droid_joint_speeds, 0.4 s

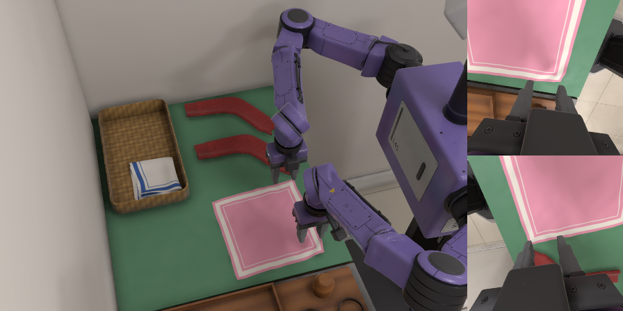R joints 96 43 86 121 -52 -107 18, 398 -100 867, 0 0 -100, 100 8 0, 40. L joints 122 34 61 124 -49 -81 17, 376 82 866, 0 0 -100, -100 -7 0, 40. Torso joints 649. Base. Camera 688 678 1976, -12 -61 -78, -98 19 1

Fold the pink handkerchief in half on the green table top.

[-0.25, 0.28, -0.15, 0.38, -0.48, 0.21, 0.05, 0.52, -0.19, -0.04, -0.16, 0.26, -0.53, 0.27, 0.13, 0.52, -0.001, 0.000, 0.000, 0.000]
